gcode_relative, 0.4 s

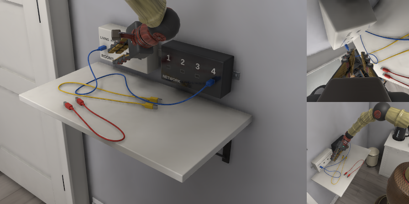R 714 181 121, 10 82 -57, -35 -50 -79, 23. Camera -1 -715 582, 61 63 -48, 72 -70 0

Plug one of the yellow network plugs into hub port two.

G91 G1 X6.4 Y-36.4 Z-6.4 A-20.2 B6.9 C-10.6 S22.9
